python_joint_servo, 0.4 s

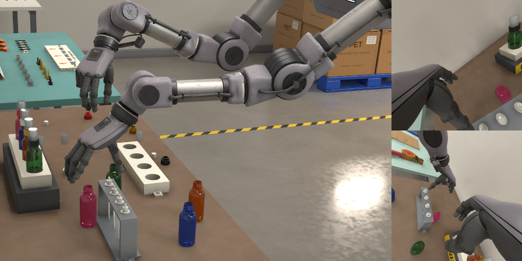R joints 32 3 83 28 -88 -40, 614 -213 287, -1 0 -100, 70 72 0, 55, tips 15 12 125, 24 82 125, 5 82 125, -11 40 66, -27 38 59. L joints 40 -15 46 161 51 -167, 673 -1 194, 0 0 -100, -100 0 0, 96, tips 15 12 123, 26 -105 124, 5 -106 125, -16 -106 122, -40 -102 103. Torso joints 704. Base. Camera 968 1281 787, -36 -86 -35, -93 37 5
right.servo_j([0.565, 0.047, 1.448, 0.492, -1.540, -0.705])
right.gripper.move(0.055)
right.move_thumb(0.015, 0.012, 0.125)
right.move_index(0.024, 0.082, 0.125)
right.move_middle(0.005, 0.082, 0.125)
right.move_ring(-0.011, 0.040, 0.066)
right.move_little(-0.027, 0.038, 0.059)
left.servo_j([0.701, -0.260, 0.806, 2.804, 0.890, -2.909])
left.gripper.move(0.096)
left.move_thumb(0.015, 0.012, 0.123)
left.move_index(0.026, -0.105, 0.124)
left.move_middle(0.005, -0.106, 0.125)
left.move_ring(-0.016, -0.106, 0.122)
left.move_little(-0.040, -0.102, 0.103)
torso.move(0.704)
base.move(0.000, 0.000, 0.000)

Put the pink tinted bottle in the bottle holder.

right.servo_j([0.912, -0.022, 0.875, 0.524, -1.426, -0.980])
right.gripper.move(0.057)
right.move_thumb(0.015, 0.011, 0.125)
right.move_little(-0.027, 0.038, 0.060)
left.servo_j([0.698, -0.260, 0.809, 2.805, 0.892, -2.911])
